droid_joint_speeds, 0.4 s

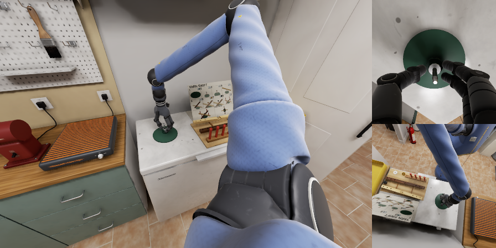R joints -39 133 19 110 -54 21 -55, 690 -495 62, -1 -1 -100, -97 -24 1, 34, tips 0 -29 177, 15 27 178, -15 28 178. Torso joints 607. Base. Head -49 35. Camera 114 -74 589, 54 -61 -58, -75 -66 0

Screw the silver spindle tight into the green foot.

[0.09, 0.14, -0.22, 0.03, 0.24, 0.05, -1.79, 0.78, 0.000, 0.000, 0.000, 0.000, 0.000, 0.000, 0.000, 0.000, 0.000, -0.002, 0.000, 0.000, 0.000, 0.00, 0.00]
